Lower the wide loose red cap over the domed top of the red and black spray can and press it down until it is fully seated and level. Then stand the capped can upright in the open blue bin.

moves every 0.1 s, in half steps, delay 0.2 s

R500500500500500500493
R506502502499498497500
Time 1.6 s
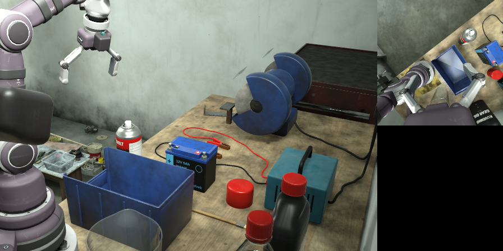C525 R455563438477595521575504566092e435533402

R514506502499496496500
R528516504497490489500
R546524508495486484500
R562532511493480477500
R576538513492476472500
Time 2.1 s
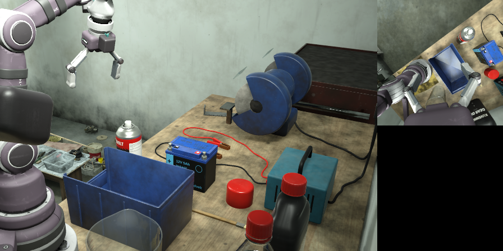C525 R459565439481597518572501570085e436533404

R581542515493472469500
R585544516492470466500
R587544517492470466500
R587544517492470464500
R587544517492472464500
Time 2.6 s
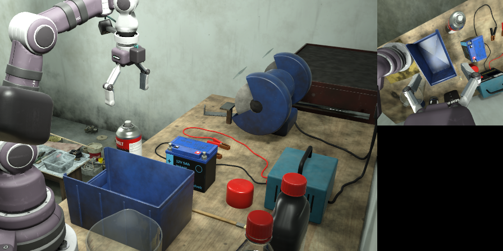C525 R476575442500600510555492583085e443536410

R587542517490470465500
R587542517490470465500
R587542517492470466500
R587544517492472466500
R585546516492472466500
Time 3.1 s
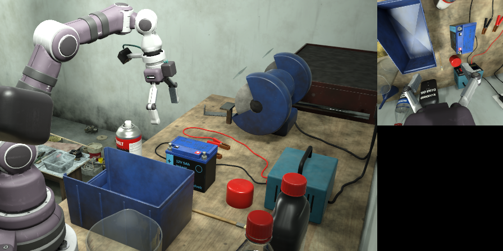C525 R495584445524597505532487594085e450540414

R583552515492470466500
R581558515492470466500
R579568516492472466500
R577574515492472466500
R573580514492470466500
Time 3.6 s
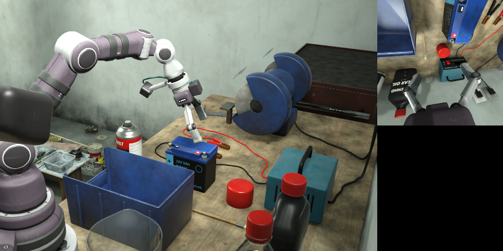C525 R514597448546589506508489599085e458546416

R573582514492470466500
R567580514494472467500
R561574513492474470500
R550560509495478475500
R536542507495484482500
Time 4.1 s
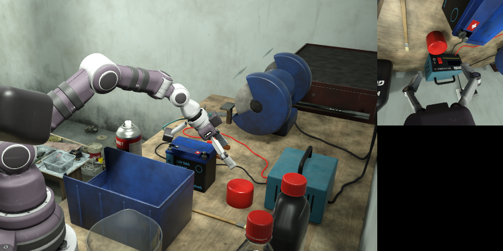C525 R528612451562577512487495599085e464555419

R522524505
hold
R504504501501498498500
hold
hold
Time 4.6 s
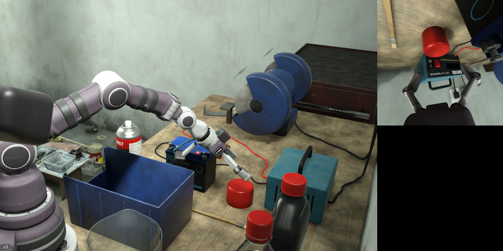C525 R534620452569571516478500597085e468563421

R500502500
R502512501
R504526501
R508546502
R509564505
R507570504
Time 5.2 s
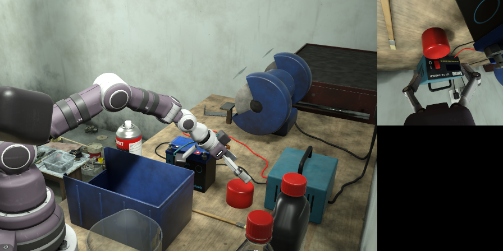C525 R535623452569571516477500597085e469566422

R505564504500500500474
R501548503
R500532500
R500516500
hold
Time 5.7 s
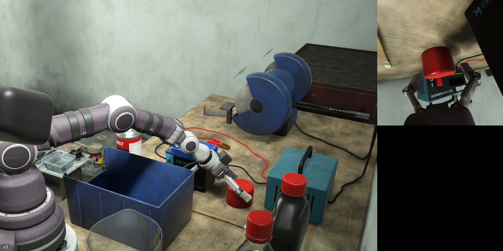C525 R536635453569571516477500597085e470576423

hold
hold
hold
R500500500500500500494
hold
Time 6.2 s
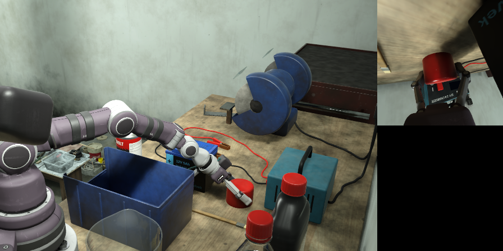C525 R536637453569571516477500597063e470578424

hold
R498486499
R497468501500496500500
R495436503500492500500
R491410503500490500500
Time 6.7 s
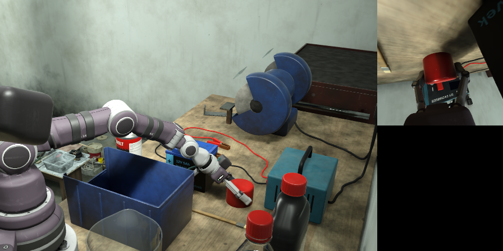C525 R536637453569571516477500597062e470577424

R486386504500488500500
R484374505500486500500
R474374509500484500500
R462386513500484500500
R438408523500482500500
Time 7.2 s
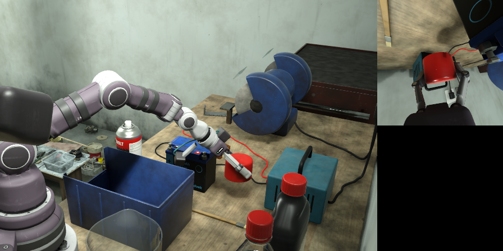C525 R534617454567571521470500595062e468561420

R417432533500482500500
R393452540500482500500
R379466544500482500500
R373474544500482500500
R371478546499480502500
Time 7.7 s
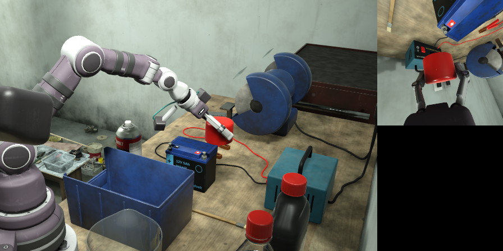C525 R516596460564570531456500590062e454543415

R373482546499482502500
R377488546499482502500
R382496543500484500500
R386502542500484500500
R396506539500484500500
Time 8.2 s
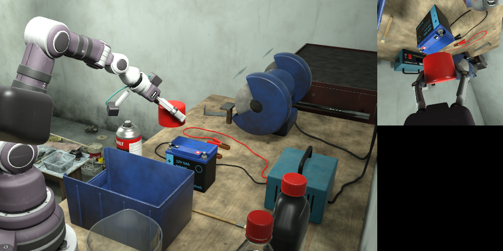C525 R492592469559571538446500584062e444538414

R408510534499486502500
R430508524499490502500
R451506516500494500500
R474504509500496500500
hold
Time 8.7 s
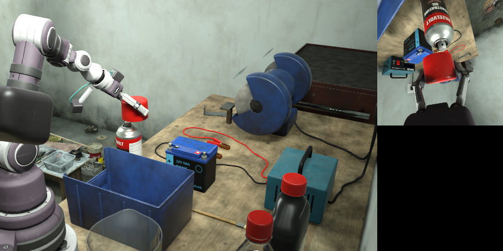C525 R469593477555571545437500577062e438538417

R497500501
hold
hold
R500512500
R500526500502500501490
R500538500
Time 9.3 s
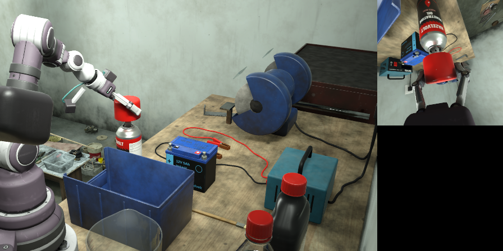C525 R466593478554571545435500576062e438538417

R500542500
R500540500
R499534497
R498526499
R500520500
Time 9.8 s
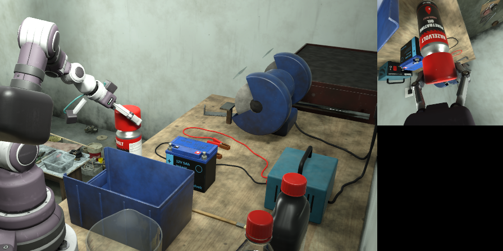C525 R467601478554571546435500576063e439540421

R500518500
R500516500
hold
hold
hold
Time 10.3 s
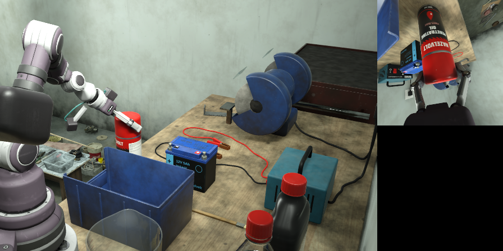C525 R466605478554570546436500576064e440541423

R500496500499498502500
R500478500500494500500
R501450498500488500500
R502422494501482498500
R502400488501472498500
R503384484501466498500
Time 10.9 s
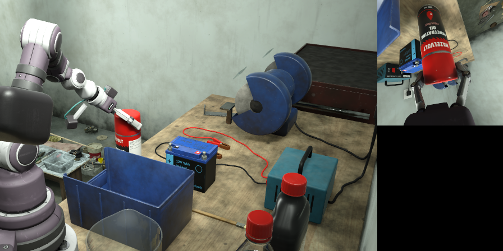C525 R466600478552570548432499573064e439538417

R505378476501462498500
R508382469501460498500
R511396451501460498500
R515414431501458498500
R518440409501458498500
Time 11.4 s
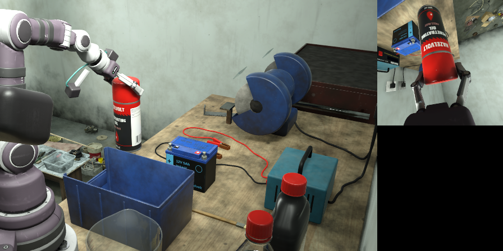C525 R467575473537571560415499553064e431533400

R521464391501458498500
R524488384500460500500
R524502384500460500500
R521516393500464500500
R518524409501468498500
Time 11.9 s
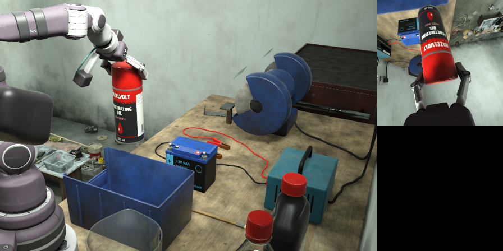C525 R471565454519570568404499527064e426533393

R512526435500478500500
R507522458498484499500
R505514478
R503506490
hold
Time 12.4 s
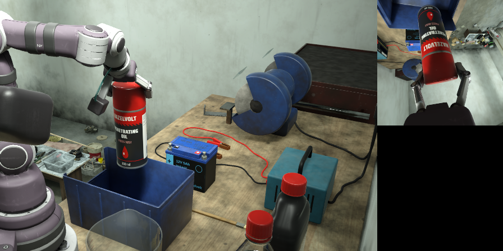C525 R474570437504570571400500506064e433532395

hold
R500512500
R500526500
R500552500
R500576500
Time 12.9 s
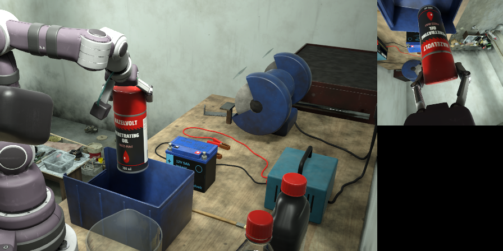C525 R474571435503571571400500504064e434533395

R500598500
R499610497
R499604497
R499590497
R499564497
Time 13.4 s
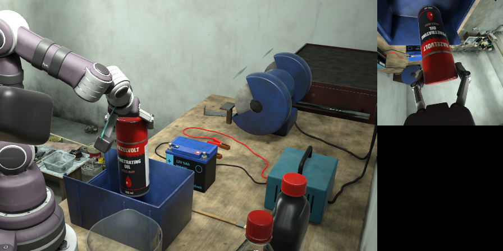C525 R475588436503570571400500504064e437533396

R499544497
R499526497
R500514500
hold
R500502500
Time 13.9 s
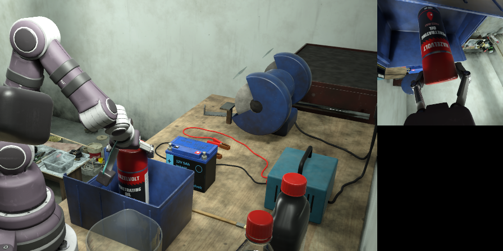C525 R474603435503571571400500504064e446535400

hold
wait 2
R500500500500500500520
hold
R500498500
R500496500
